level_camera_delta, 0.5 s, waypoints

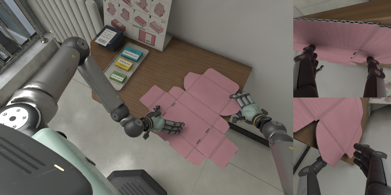R 376 871 416, -23 58 78, -17 -82 55, 63, tips 0 -42 145, 23 38 147, 0 38 147, -23 38 147. L 52 889 358, 61 66 43, -64 10 76, 126, tips 0 76 145, 23 -75 146, 0 -74 147, -23 -74 147. Base. Camera 913, -5 88 47, 100 6 0

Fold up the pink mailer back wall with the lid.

R477417543515498505492t500509499i500500501m500500501r500500501 L500506500500500501492t500495502i500507502m500500500r500500500 B500500500
